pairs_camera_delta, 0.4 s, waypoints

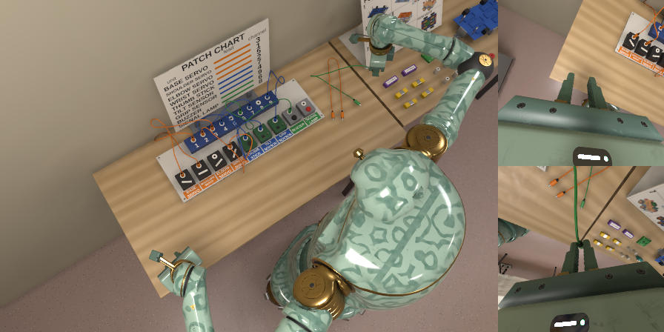R 431 -323 1365, 18 38 91, 23 -91 34, 11. L -215 267 1140, -37 -2 93, 70 -67 26, 26. Base. Camera 1412, 1 -36 -93

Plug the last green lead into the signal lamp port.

R: position x=+26 y=-68 z=-103 rotation rx=+25.3 ry=-10.4 rz=+2.2 grip=-11 | L: position x=+0 y=+0 z=+0 | base forward=+0 left=+0 turn_left=+0.0
